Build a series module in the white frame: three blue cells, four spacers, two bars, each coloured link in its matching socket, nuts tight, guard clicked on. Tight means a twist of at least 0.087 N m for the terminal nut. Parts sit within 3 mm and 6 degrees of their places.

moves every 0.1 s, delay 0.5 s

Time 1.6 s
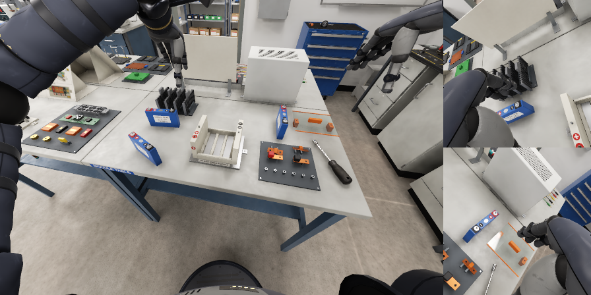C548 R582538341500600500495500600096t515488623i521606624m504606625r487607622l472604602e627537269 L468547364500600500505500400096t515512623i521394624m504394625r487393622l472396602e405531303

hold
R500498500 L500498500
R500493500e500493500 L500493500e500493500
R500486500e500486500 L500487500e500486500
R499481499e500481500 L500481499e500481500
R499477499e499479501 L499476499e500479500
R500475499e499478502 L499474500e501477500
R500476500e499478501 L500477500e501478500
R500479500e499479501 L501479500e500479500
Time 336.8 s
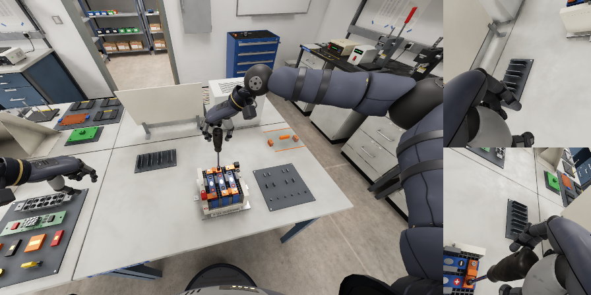C548 R494592345501600501400501505044t514517624i524576625m507576625r490540566l479539559e589538310 L392607309500600500447500415019t515477625i516430625m506457574r490460566l479461559e360559213

R500500500500460499500e456497507
R500500500500483498500
hold
hold
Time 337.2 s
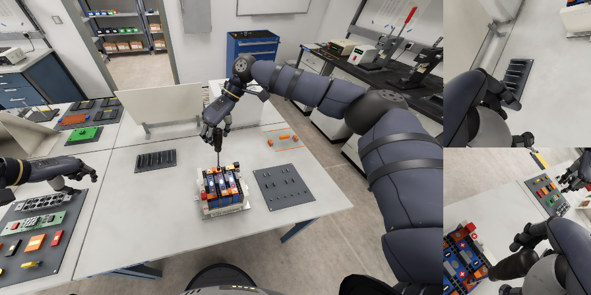C548 R494592345500600501424501435044t514517624i524576625m507576625r490540566l479539559e575547316 L392607309500600500447500415019t515477625i516430625m506457574r490460566l479461559e360559213

hold
R500500500500500500500
Rt501505500i500495500m500495500
hold
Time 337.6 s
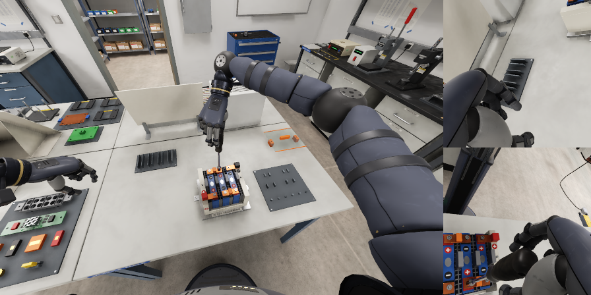C548 R494592345500600500462500407044t514517624i524576625m507576625r490540566l479539560e559548319 L392608309500600500447500415019t515477625i516430625m506457574r490460566l479461559e361559213

Rt500505500i500495500m500495500
Rt500504500i500495500m500495500
Rt500504500i500495500m500495500
Rt500504500i500495500m500495500
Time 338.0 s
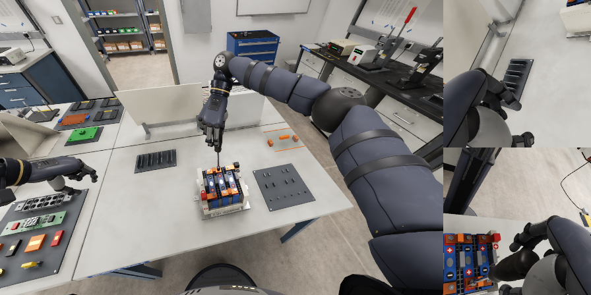C548 R494592345501600500462500407044t514517624i524576625m507576625r490540566l479539560e558548319 L392608309500600500447500415019t515477625i516430625m506457574r490460566l479461559e360559213

Rt500504500i500495500m500495500
Rt500499500i500495500m499500500
Rt500502500i499499500m500499500
Rt501510498i499498499m500496498r500500499l500500499
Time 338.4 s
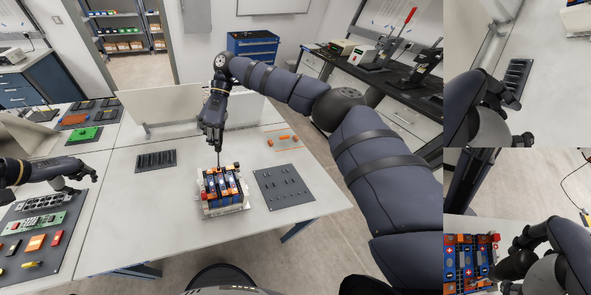C548 R494592345501600500462500407030t515523624i524569625m507569625r490540566l479539560e558548320 L392607309500600500447500415019t515477625i516430625m506457574r490460566l479461559e360559213

Rt502518495i499495498m500492497r500500497l500500497
Rt502520494i499492497m499491496l501500497
R500500500500507500500t501518495r500500497
R500500500500529500500i498490497m499490496r500500497l501501498
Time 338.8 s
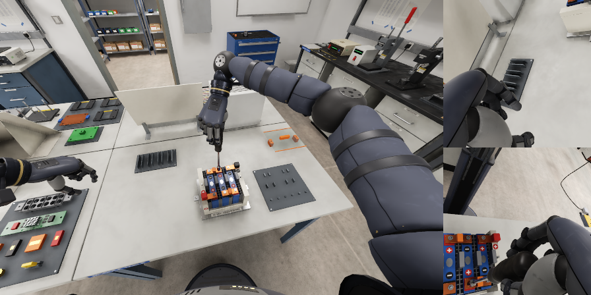C548 R494592345501600500462500407026t515524625i524564626m506566626r490540566l479539560e558548320 L392608309500600500447500415019t515477625i516430625m506457574r490460566l479461559e360559213

R501500500501549500500l501500498e550498492
R503500500500556501500i499491498m500490497r500500497l500500498
R502499499500556501500t502518495l500500498
R500499500500552501500r500501497l500500498e540482484
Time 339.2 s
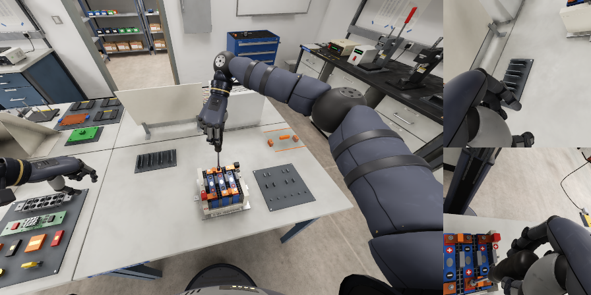C548 R494592345501600500461500408023t516527624i524565625m506565625r490540563l479539557e558548319 L392608309500600500447500415019t515477625i516430625m506457574r490460566l479461559e360559213

R499500500500548501500e530470484
R499500500500543501500l500501498
R499500499501538501500r499501498
R500500499501536501500e501466490
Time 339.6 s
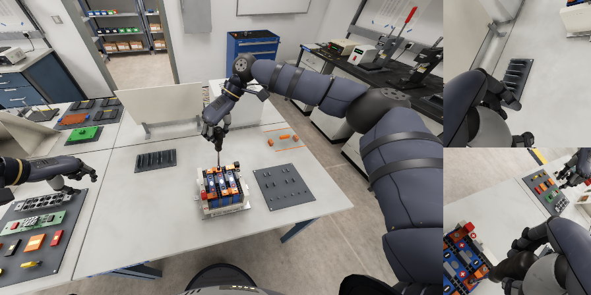C548 R494592346501600500411501455023t515527624i524564625m506565625r490540560l479540554e575546316 L392607309500600500447500415019t515477625i516430625m506457574r490460566l479461559e360559213

R501500500500535500500
R500500500499535500500r500502499l500501499e491478497
R499500500500535500500e494498503
R500500500500537500500e489506507
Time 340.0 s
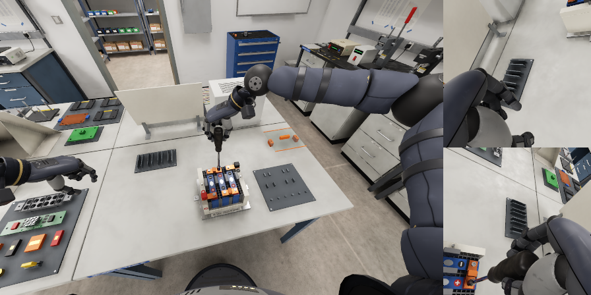C548 R494592346501600499403501523023t515527624i524564625m506565625r490541558l479540552e589537310 L392607309500600500447500415019t515477625i516430625m506457574r490460566l479461559e360559213

R500500500500542500500
R500500500500548500500
R499500500500552500500e455489511
R498500500500556499500
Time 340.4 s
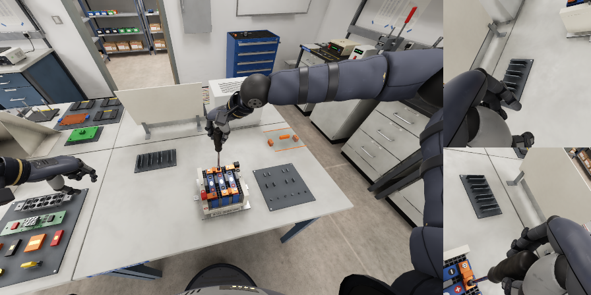C548 R494592345500600499428501569023t515527624i524564625m506565625r490542556l478542551e587524307 L392607309500600500447500415019t515477625i516430625m506457574r490460566l479461559e360559213

R499500500500558499500e445494508
R500500500500558499500
R500500500499558499500e452506504
R500500499499558500500e455505501
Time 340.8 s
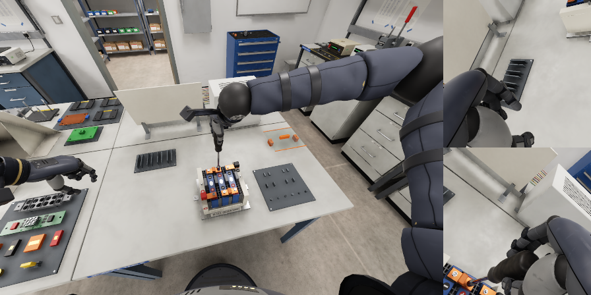C548 R494592345499600500486500599023t515527624i524564625m506565625r490543556l478542551e578524310 L392607309500600500447500415019t515477625i516430625m506457574r490460566l479461559e360559213

R500500499499558500500
R499500499499556500500e472526505
R500500499499544500500
R501500500499529500500e488507500
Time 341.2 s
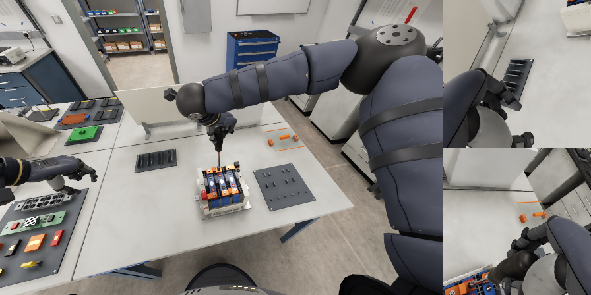C548 R494592346499600501566500575023t515527624i524564625m506565626r490543556l478542551e557522314 L392607309500600500447500415019t515477625i516430625m506457574r490460566l479461559e360559213

R501500500500521500500e489493496
R500500498500519500500e482479490
R500500498500519500500e476470484
R499500500500518500500e474474482
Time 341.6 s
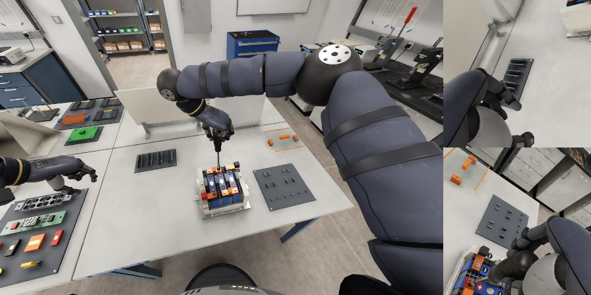C548 R494592345500600500600500501023t515527624i524564625m506565626r490543556l478542551e541528316 L392607309500600500447500415019t515477625i516430625m506457574r490460566l479461559e360559213

R499500501500512500500e484486489
hold
R502500501
hold
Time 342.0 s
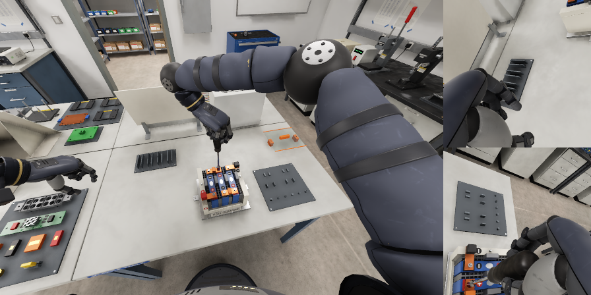C548 R494592345500600500595500467023t515527624i524564625m506565626r490543556l478542551e534526314 L392607309500600500447500415019t515477625i516430625m506457574r490460566l479461559e360559213

Rt502514496i499493498m500492497
R499500499500499500500t501505499i500498499m500497499
R499500499500498500500t500499500i500501500m500501500
R500500500500497500500t500498500i500502500m500502500e506503502
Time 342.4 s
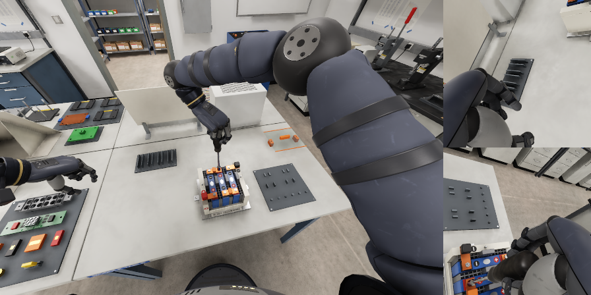C548 R494592345501600500589500454023t515527624i524564625m506565626r490543556l478542551e528519309 L392607309500600500447500415019t515477625i516430625m506457574r490460566l479461559e360559213

R501500500500493500500t500497500i500503500m500503500e508504504
R502501500500474500500t500496500i500504500m500504500e517505507
R501501500499454500500t500492500i500510500m500509500r500498504l500498504e530509511
R500499500500445501500t500495500r500499504l500499503e536510512
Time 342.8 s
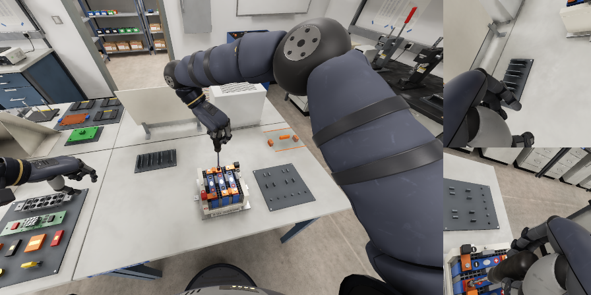C548 R494592345500600500589500455024t515526624i524564625m506565626r490543556l478542551e528519309 L392607309500600500447500415019t515477625i516430625m506457574r490460566l479461559e360559213

R500498500501444501500t500497500r500498507l501498505
R500499500501444500500r500500504
R500500500501444500500r500500503l500500502
R500500500500444500500r500500502l500500502
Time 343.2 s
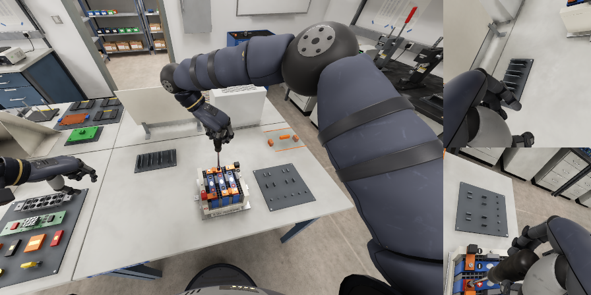C548 R494592345500600500598500483033t515522624i524569625m506570626r490543556l478542551e532520311 L392607309500600500447500415019t515477625i516430625m506457574r490460566l479461559e360558213

R501500500500444500500r500500502l501499502
R502500500500444500500r500500502l501499503e552501494
R502500500500444500500r500500502
R501500500500447500500r500499501e548510491
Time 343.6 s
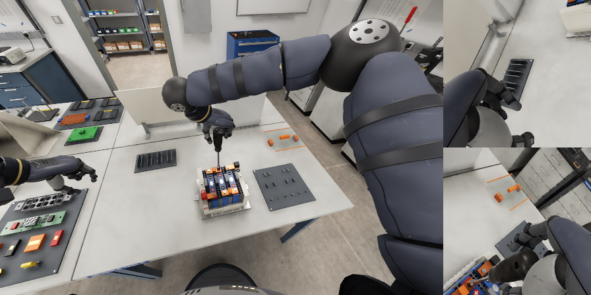C548 R494592346500600500577500563044t515517624i524576625m506576626r490541563l479539556e547520314 L392607309500600500447500415019t515477625i516430625m506457574r490460566l479461559e360559213

R500500500500450501500
R500501500500455501500
R501501502500461501500e522512494
R501500502499464500500
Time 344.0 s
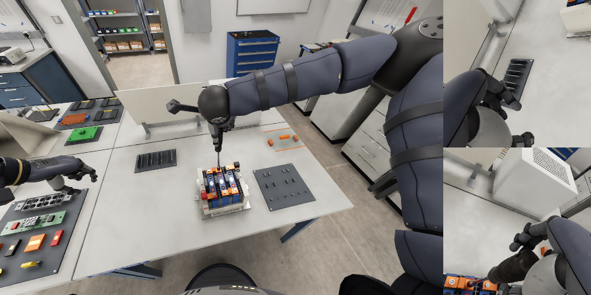C548 R494592345500600500502500600044t515517624i524576625m506576626r490541565l479539559e567519312 L392607309500600500447500415019t515477625i516430625m506457574r490460566l479461559e360559213

R501500502499465500500
R500500501499465501500e508530505
R500501501500465501500
R501501501500463500500
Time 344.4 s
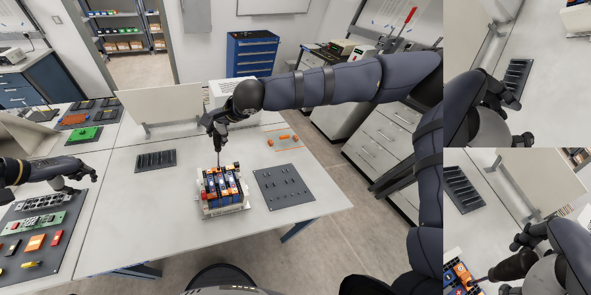C548 R493592345501600501435500576044t515517624i524576625m506576626r490540566l479539560e585525308 L392607309500600500447500415019t515477625i516430625m506457574r490460566l479461559e360559213

R500501500500459500500
R499500500500456500500
R500500500500451499500e465516515
R500501500500446499500
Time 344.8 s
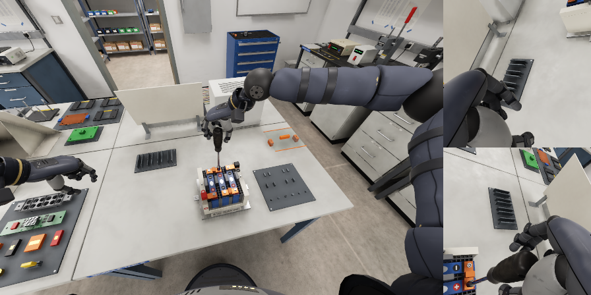C548 R494591345500600500405500532044t515517624i524576625m506576626r490540566l479539560e590533309 L392607309500600500447500415019t515477625i516430625m506457574r490460566l479461559e360559213

R499501500500443500500e444504515
R499500500500444500500
R500499500501462499500
R500500500501485499500
